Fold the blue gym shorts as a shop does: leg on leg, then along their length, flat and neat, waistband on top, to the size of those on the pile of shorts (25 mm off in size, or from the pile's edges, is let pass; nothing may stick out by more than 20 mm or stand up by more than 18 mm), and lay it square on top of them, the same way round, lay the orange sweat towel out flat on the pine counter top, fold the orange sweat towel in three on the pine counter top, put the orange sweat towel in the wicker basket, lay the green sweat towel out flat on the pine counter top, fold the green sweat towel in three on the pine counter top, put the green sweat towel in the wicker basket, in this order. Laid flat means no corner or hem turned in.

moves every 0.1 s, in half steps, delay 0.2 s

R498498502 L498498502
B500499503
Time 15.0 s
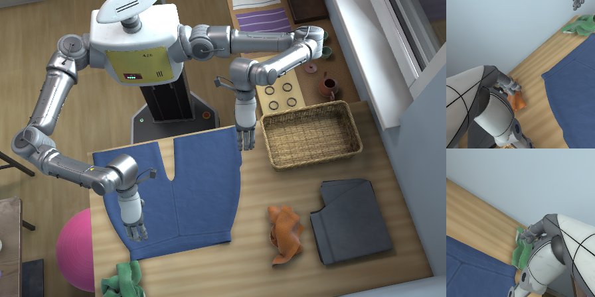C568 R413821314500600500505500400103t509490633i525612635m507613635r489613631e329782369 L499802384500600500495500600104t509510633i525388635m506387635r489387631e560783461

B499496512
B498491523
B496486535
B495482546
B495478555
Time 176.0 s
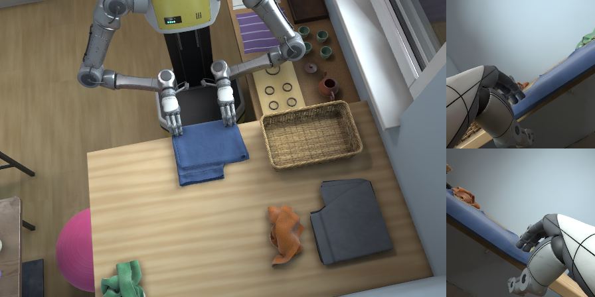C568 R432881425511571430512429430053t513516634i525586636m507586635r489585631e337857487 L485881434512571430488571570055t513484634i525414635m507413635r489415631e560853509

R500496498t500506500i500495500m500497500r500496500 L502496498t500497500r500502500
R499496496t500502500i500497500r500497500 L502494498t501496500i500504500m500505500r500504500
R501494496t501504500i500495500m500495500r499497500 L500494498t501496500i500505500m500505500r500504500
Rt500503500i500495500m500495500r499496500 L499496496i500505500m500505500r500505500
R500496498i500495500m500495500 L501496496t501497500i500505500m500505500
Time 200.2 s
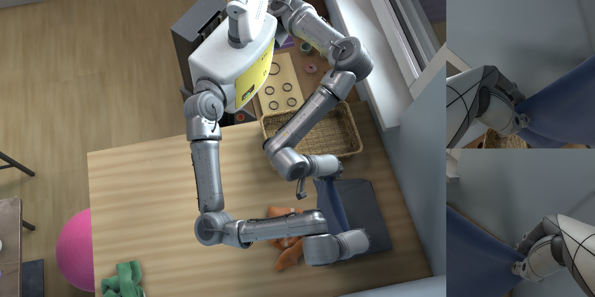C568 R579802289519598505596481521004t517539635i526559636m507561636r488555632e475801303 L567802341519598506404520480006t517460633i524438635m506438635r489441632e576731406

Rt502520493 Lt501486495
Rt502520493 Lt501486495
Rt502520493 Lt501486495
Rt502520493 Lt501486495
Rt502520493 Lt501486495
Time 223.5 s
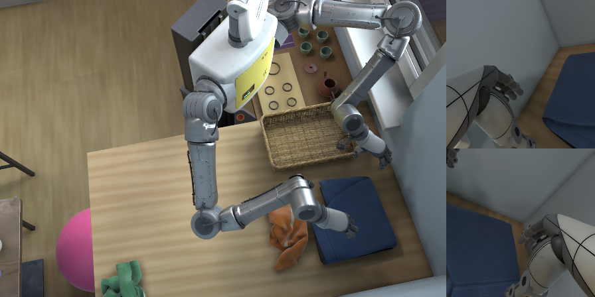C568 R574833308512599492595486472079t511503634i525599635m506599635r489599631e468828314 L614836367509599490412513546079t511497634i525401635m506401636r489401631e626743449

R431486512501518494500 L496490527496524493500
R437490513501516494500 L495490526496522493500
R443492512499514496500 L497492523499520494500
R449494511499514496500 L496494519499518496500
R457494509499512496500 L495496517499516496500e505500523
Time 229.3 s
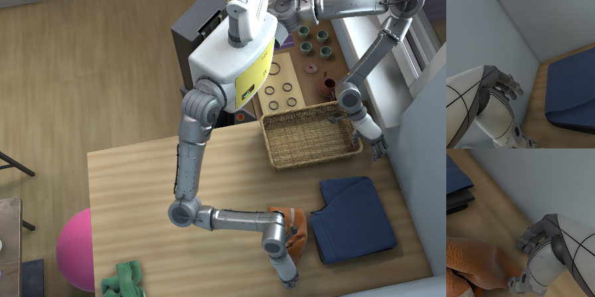C568 R536876276496600505546507411051t513517634i524584635m506584635r489585631e445843328 L612833376515597482435524573079t511497634i525401635m506401636r489401631e631743467

R500504502i500501500
hold
Ri501501500 L500500502
R499504504t500501500i501500500r500497500
R497504507t500506500i500497500m500498500r500494500
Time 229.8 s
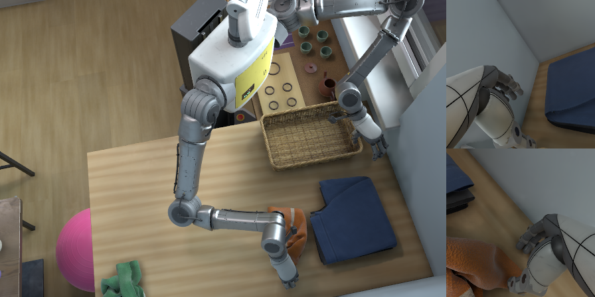C568 R536876276496600505546506411051t513517634i524584635m506584635r489585631e445843328 L612833376515597482435524573079t511497634i525401635m506401636r489401631e631743467

Rt501511499i500495500m500497500r500494500
R496502509t501516497i500491499m500495499
R496502509t501513498i500491499m500496499r500497500
R495502507t500512498i500491499m500495499r500496500
R497500507t500506500m500496500r500495500
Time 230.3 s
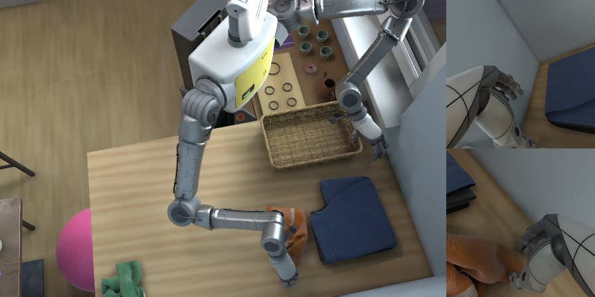C568 R535876277496600505546506411035t515528633i525578635m506581635r489579631e445844328 L612833376515597482435524573079t511497634i525401635m506401636r489401631e631743467

R497500507t500508499i499494500m500495500r500495500
R497500507t500508498i499495499m500495499r500495500
R497500507t500508498i500495499m500495499r500496500
R497500505t500507498i500495499m500495499r500496500
R497502507t499504499m500496500r500497500
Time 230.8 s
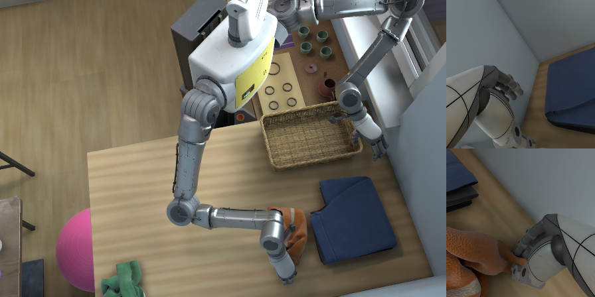C568 R535876278496600505546507411015t517539631i524568634m506573634r489572631e444844329 L612833376515597482435524573079t511497634i525401635m506401636r489401631e631743467

R497502507t499504500i500497500r500497500
R497500507t499503500i500497500m500497501r500497500
R497502507t499503500m500497500r500497500
R495504507t499504499i500496499m500496500r500497500
R496502509t499504499i500495499r500497500
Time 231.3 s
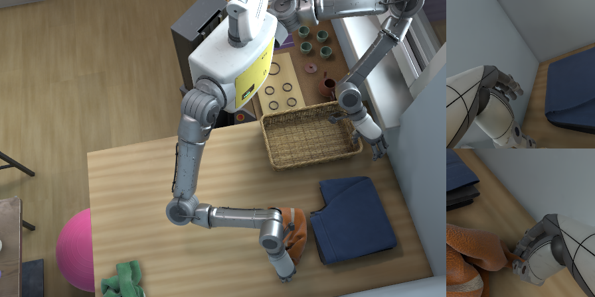C568 R534877279496600505546506411005t518545630i524564634m506568634r489567631e443844330 L612833376515597482435524573079t511497634i525401635m506401636r489401631e631743467

R496502509t499504499m500497500
R495504507t499504499i499494499r500498500
R495504507t499505499m500497500r500498500
R496504509t499505498i499494498m500497499
R494504511t499506498i499493498m500497499r500498500
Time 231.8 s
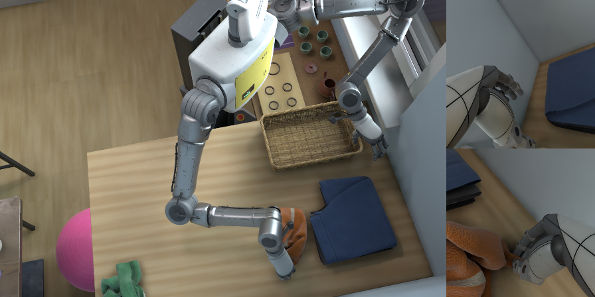C568 R534877280496600505546506411003t518546631i524564634m506565634r489563631e442845330 L612833376515597482435524573079t511497634i525401635m506401636r489401631e631743467

Rt500506498m500497499
Rt499506498
Rt500506498
Rt500506498m500497499
Rt500506498r500499500
Rt500506498
Rt500507498i499492498
Rt500507498
Rt500507498
Rt500507497m500496499
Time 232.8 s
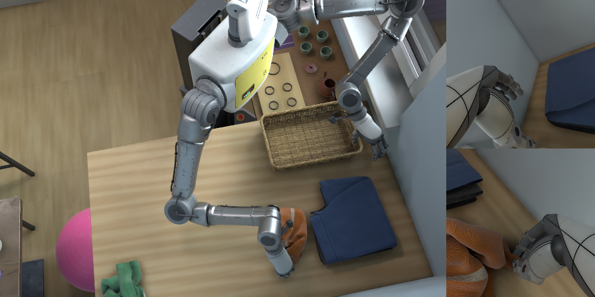C568 R533876281496600505546506411002t518545631i524563635m507563634r489560631e442845331 L612833376515597482435524573079t511497634i525401635m506401636r489401631e631743467

Rt500507497r500499500
Rt500508497
Rt500508497
R498492502500500500500t500508497i499492497
R495482505498498498500t500508497
R495472505495496497500t500508497
R493462506493496497500t500508497
R493454506493496495500t500508497
R495452505493496495500t500508497
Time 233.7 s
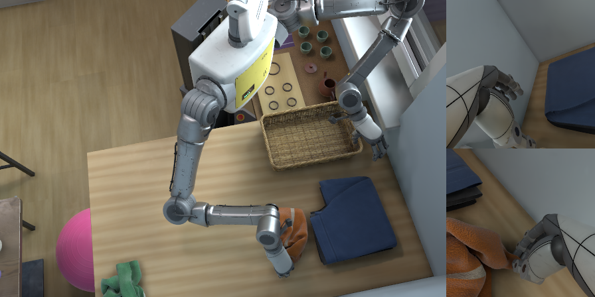C568 R532873281497600503547504412001t518545631i524563635m507563634r489559631e440844330 L612833376515597482435524573079t511497634i525401635m506401636r489401631e631743467

R495448505493496495500t500508497
R495444507492496493500t500508497
R496442509490494492500t500508497
R496438509488490492500t500508497
R496438511488488492500t500508497
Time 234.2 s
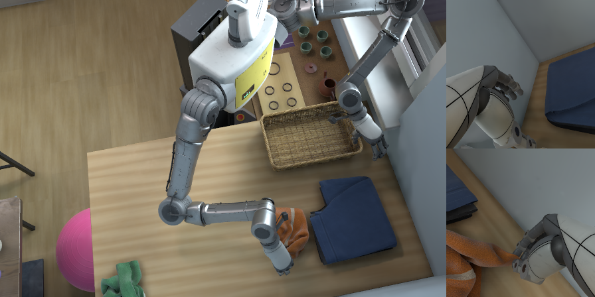C568 R531859282503600495550495414001t518545631i524563635m507563634r489559631e436840329 L612833376515597482435524573079t511497634i525401635m506401636r489401631e631743467

R495436513488488490500t500508497
R495434515487488488500t500508497
R495432517485488489500t500508497e480480494
R495432517486488491500t500508497e482478492
R495432517488488490500t500508497e484480493
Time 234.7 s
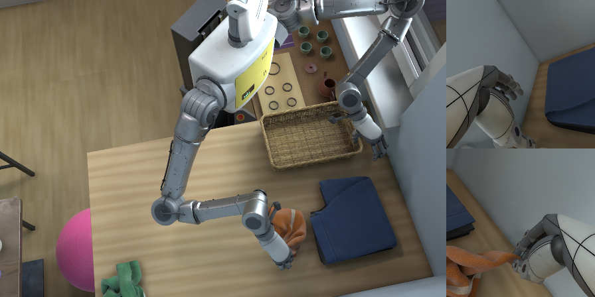C568 R531844284511598486558482420001t518545631i524563635m507563634r489559631e431837328 L612833376515597482435524573079t511497634i525401635m506401636r489401631e631743467

R495430517487488488500t500508497e485482495
R497430515485488489500t500508497e484482493
R497432513485488489500t500508497
R496432511487490488500t500508497
R498432511489492488500t500508498
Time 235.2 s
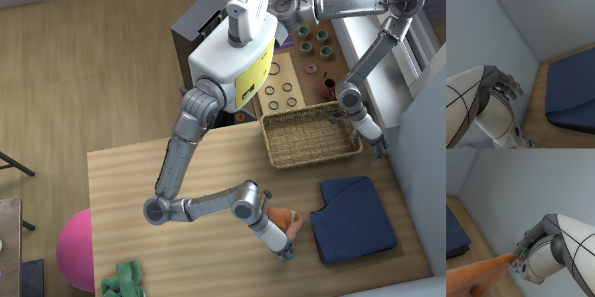C568 R530824288524593474564464432001t518546631i524563635m507563634r489559631e425830326 L612833376515597482435524573079t511497634i525401635m506401636r489401631e631743467

R500434510487494486500t500508498
R500436510487494486500t500507497
R502438510489494488500t500508497i499491497m500497499r500499500
R502438510489494488500t500508497m500496499
R504442509489494488500t500508497
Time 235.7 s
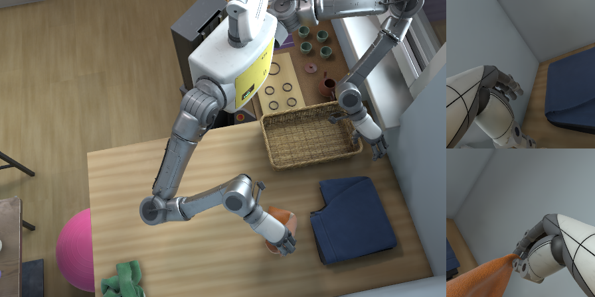C568 R530809289535587467563451440001t518546631i524564635m507563634r489559631e424828325 L612833376515597482435524573079t511497634i525401635m506401636r489401631e631743467

R504444509489494488500t500508497
R504446507491496488500t500508497e494472489
R504452507492496489500t500508497i499490497e479458488
R504456507492496491500t500508497e483460487
R504458507492496491500t500508497e496476491
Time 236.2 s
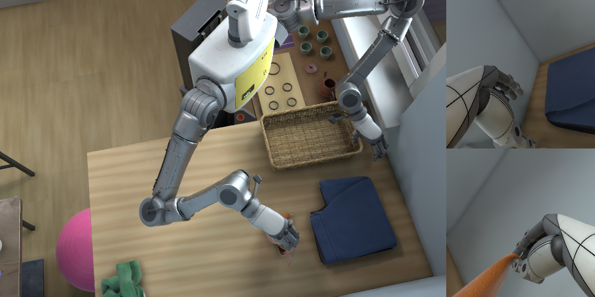C568 R532793291546580461560440448001t518546631i524564635m507562635r489559631e424824322 L612833376515597482435524573079t511497634i525401635m506401636r489401631e631743467

R505462505492496491500t500509497e505488493
R503472505t500509497e507496494
R501486504t500509497e503500495
Rt500509497r500499500
R498498502500500498500t500509497
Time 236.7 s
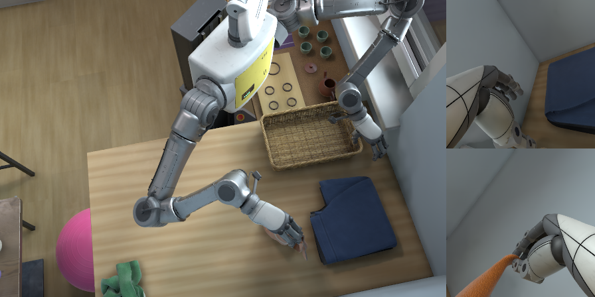C568 R533783291552574458558433454001t518546632i524563635m507562635r489559631e422817320 L612833376515597482435524573079t511497634i525401635m506401636r489401631e631743467

Rt500509497
Rt500509497
R501498504t500509496i499489496m500496498
Rt500509496
Rt500509496
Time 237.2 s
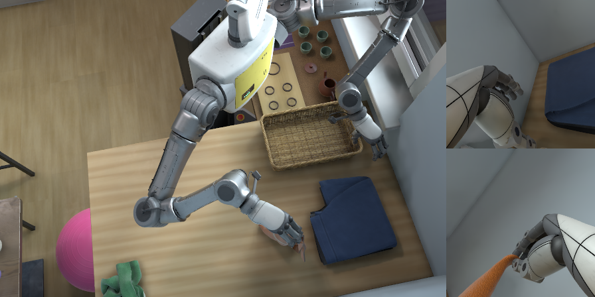C568 R533783291553574458557432454001t518546632i524564636m507562635r489558631e422818320 L612833376515597482435524573079t511497634i525401635m506401636r489401631e631743467

Rt500509497
Rt500509497 B499500499
Rt500509497 B493500494
Rt500509497 B484499486
Rt500509497 B475499478
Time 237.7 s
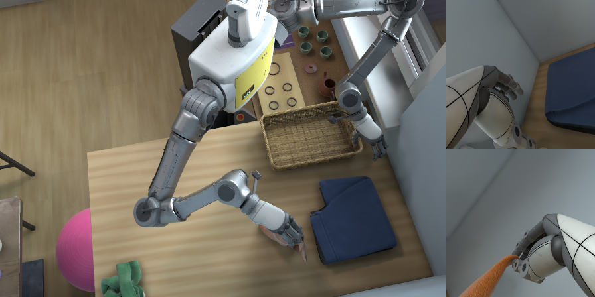C568 R533783291553574458557432454001t518546632i524563635m507562635r489558631e422818320 L612833376515597482435524573079t511497634i525401635m506401636r489401631e631743467

Rt500509497 B466498470
Rt500509497 B458498462
Rt500509497 B451498456
Rt500509497 B444499450
Rt500509496 B439499445
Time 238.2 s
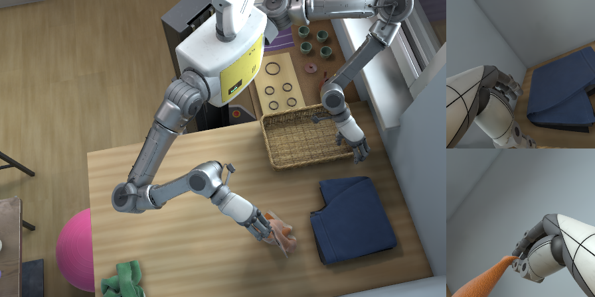C568 R506783297549574453553432449001t518546632i525563635m507562635r489558631e398818336 L593833374513597480442524578079t511497634i525401635m506401636r489401631e620743463

Rt500509496 B435499441
Rt500510496 B432499438
Rt500510497 B430499437
Rt500510497 B430499437
Rt500510497 B430499437
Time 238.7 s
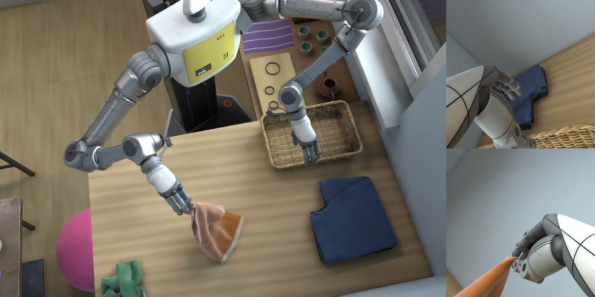C568 R442783321537573443540432438001t518546632i525563635m507562635r489558631e341818390 L544833377509597478462524589079t511497634i525401635m506401636r489401631e588743457

Rt500510496 B432500439
Rt500510496m499495498 B436499442
Rt500510496r500499500 B440499446
Rt500510496 B446499451
Rt500510496m500496499 B453499457
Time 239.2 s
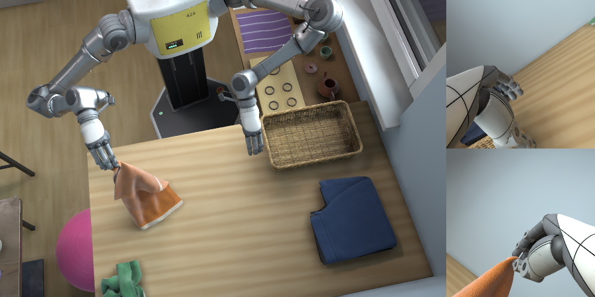C568 R391783356525573437526432431000t518546632i525563635m507562635r489558631e310818436 L502833389504597477481524595079t511497634i525401635m506401636r489401631e564743457

R504498501t500510496 B460498464
R504498501500500502500t500510496 B468498472
R502498502t500510496 B477499479
Rt500511496 B487500487
Rt500511496
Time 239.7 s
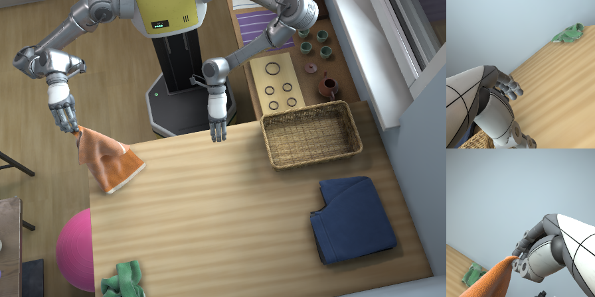C568 R359783387515573434516432428000t518545632i525563635m507561635r489557631e290818478 L474833403500597476495524597079t511497634i525401635m506401636r489401631e545743461

Rt500511496
Rt500511496
Rt500511496
Rt500511496
Rt500511496
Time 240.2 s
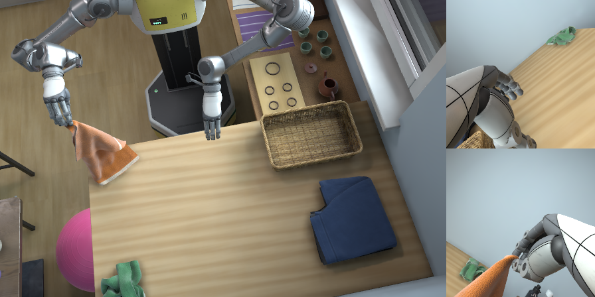C568 R355783390513574434514433428000t518546632i525563635m507561635r489557631e288817485 L470833404500597477498523597079t511497634i525401635m506401636r489401631e543743462

Rt500511496
Rt500511496
Rt500511496
Rt500511496
Rt500511496
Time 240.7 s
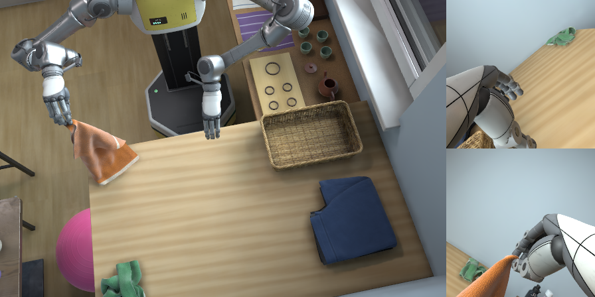C568 R355783391513574434514432428000t518546632i525563635m507561635r489557631e288817485 L470833405500597476498524597079t511497634i525401635m506401636r489401631e543743462

Rt500511496
Rt500511496
Rt500511496
Rt500511496
Rt500511496
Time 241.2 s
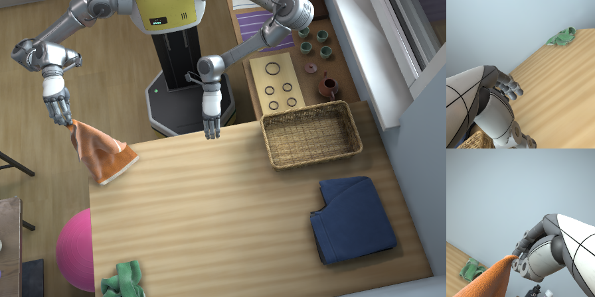C568 R355783391513574434514432428000t518546632i525563635m507561635r489557631e288817485 L470833405500597476498524597079t511497634i525401635m506401636r489401631e543743462

Rt500511496
Rt500511496i499489497
Rt500511496
Rt501511496m500496498
Rt501512495i498489496m500495498r500499500
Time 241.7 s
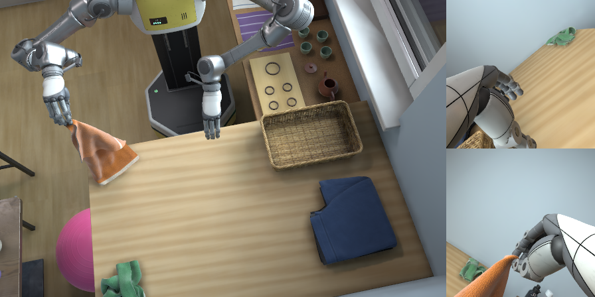C568 R355783391513574434514432428000t518546633i525563635m507561635r489557631e288817485 L470833405500597476498524597079t511497634i525401635m506401636r489401631e543743462

Rt501512495
Rt501512495
Rt501512495
Rt501513495
Rt501513495
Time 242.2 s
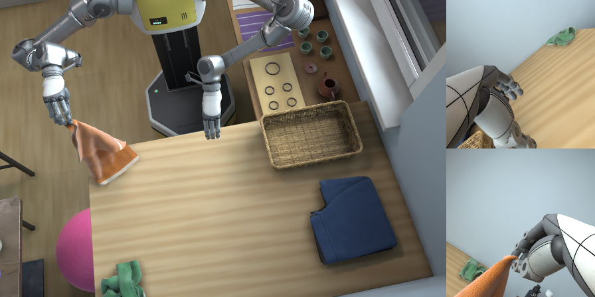C568 R355783391513574434514432428000t518545633i526562636m507560635r489556631e288817485 L470833405500597476498524597079t511497634i525401635m506401636r489401631e543743462

Rt501513495
Rt501513495
Rt501513495
Rt501513495
Rt501513495
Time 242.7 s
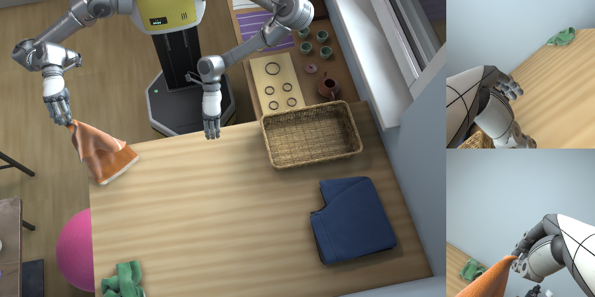C568 R355783391513574434514432428000t518545633i526562636m507560635r489556631e288817485 L470833405500597476498524597079t511497634i525401635m506401636r489401631e543743462

Rt501513495
Rt501513495
Rt501513495
Rt501513495
Rt501513495
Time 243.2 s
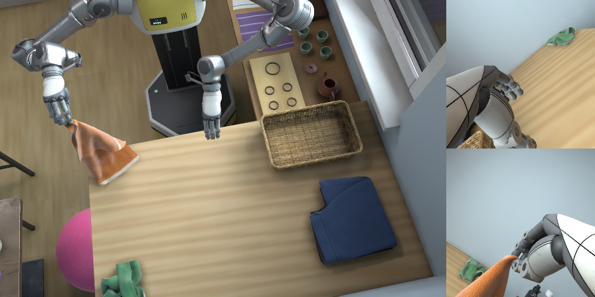C568 R355783391513574434514432428000t518545633i526562636m507560635r489556631e288817485 L470833405500597476498524597079t511497634i525401635m506401636r489401631e543743462

Rt501513495
Rt501513495
Rt501513495
Rt501513495
Rt501513495
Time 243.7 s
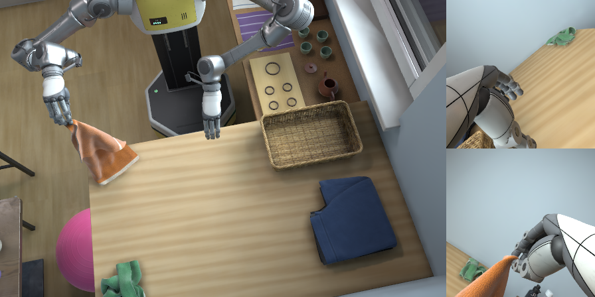C568 R355783391513574434514432428000t518545633i526562636m507560635r489556631e288817485 L470833405500597476498524597079t511497634i525401635m506401636r489401631e543743462

Rt501513495
Rt501513495
Rt501513495
Rt501513495
Rt501513495
Rt501513495
Rt501513495
Rt501513495
R505496503500498500500t501513495 L502498502500500502500t500501500i500499500m500499500r500499500
R509490502500494500500t501513495 L508494500501500506500
R514482499498490500500t501513495 L512490498500502510500
R520478498498488500500t501513495 L514488497500502512500
R522476497500488498500t501513495 L516486497500502512500
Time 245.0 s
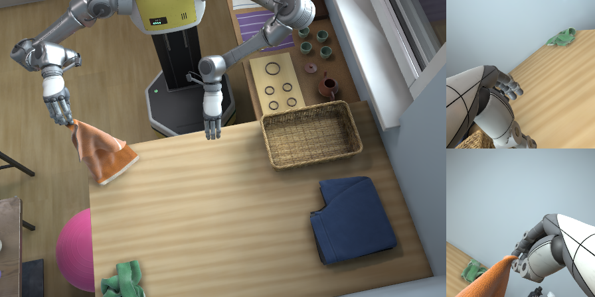C568 R356781391515573434517432429000t518545633i526562636m507560635r489556631e288816484 L471832404496597477497523597081t511498634i525401635m506401636r489400631e546744464

R520476498500486498500t501513495 L518486496501502514500t500498500i500502500m500501500
R522474497498484500500t501513495 L517486494501502516500t500502500i501500500m500500499
R524474499498484500500t501512495 L517484494502500518500i501500500
R526474499500484498500t501512495 L519482494502502518500t500497500i500502500m500501500r500501500
R526472497500482498500t501512495 L519482494502502518500t500499500i499500500m500500501
